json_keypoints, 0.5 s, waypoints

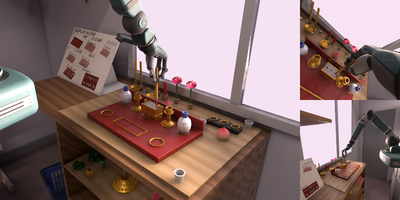R 583 -154 191, -3 0 -100, 95 -30 -2, 0, tips 15 39 124, 25 54 126, 6 51 124. Base. Camera -196 -553 509, 80 43 -42, 48 -88 1
{"arm": {"points": [586.4, -153.5, 311.2, 573.8, -150.7, 191.5, 592.8, -156.6, 191.0], "thumb": [14.9, 38.8, 124.0], "index": [24.9, 54.3, 125.9], "middle": [5.7, 51.2, 124.2]}, "base": [0.0, 0.0, 0.000]}

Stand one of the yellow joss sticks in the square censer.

{"arm": {"points": [586.6, -153.5, 300.8, 573.9, -150.8, 181.1, 593.0, -156.8, 180.6], "thumb": [15.3, 41.9, 123.1], "index": [24.0, 51.5, 124.9], "middle": [6.5, 51.6, 124.8]}}
